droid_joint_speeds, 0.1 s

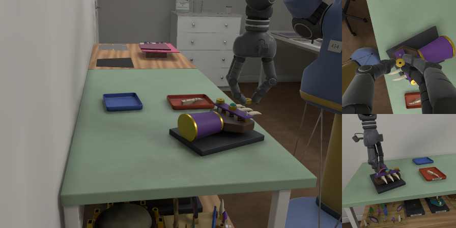R joints 138 3 -133 103 -42 39 -141, 711 87 953, 0 0 -100, 86 -51 0, 13, tips 0 -19 177, 15 18 178, -15 17 178. Torso joints 512. Camera 1366 749 1225, -49 -80 -34, -86 51 3

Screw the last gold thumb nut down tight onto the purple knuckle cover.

[-0.09, -0.06, 0.00, -0.05, 0.01, -0.05, 0.02, 1.00, 0.000, 0.000, 0.000, 0.000, 0.000, 0.000, 0.000, 0.000, 0.000, 0.000]
